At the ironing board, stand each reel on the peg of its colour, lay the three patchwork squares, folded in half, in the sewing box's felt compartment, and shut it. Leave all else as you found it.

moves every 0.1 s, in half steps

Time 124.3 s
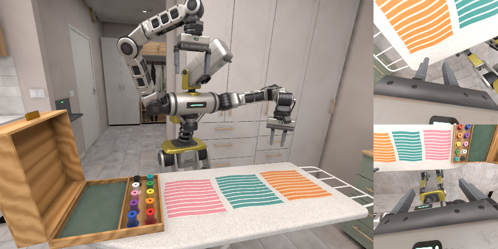C515 R505494420500600500408500460110e441467439 L609573442500600500410500545034e631517511

hold
R504502500502500499500
R510508505505500497500
R520512509510500494500
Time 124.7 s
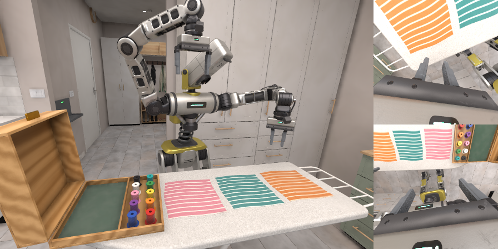C515 R506495420501600502408502460110e441467439 L609573442500600500410500545034e631517511

R528516511515502490500
R536520515520502490500e509504487
R543524523525504487500e512506485
R552526529531506485500e512510478
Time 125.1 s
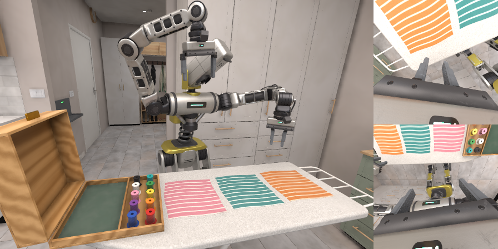C515 R513499424509598516408515463110e443469435 L609573442500600500410500545034e631517511

R558524532536510482500e513512473
R565522535542514480500e515514471
R569518537548516482500e517518468
R574512538553520483500e518522465
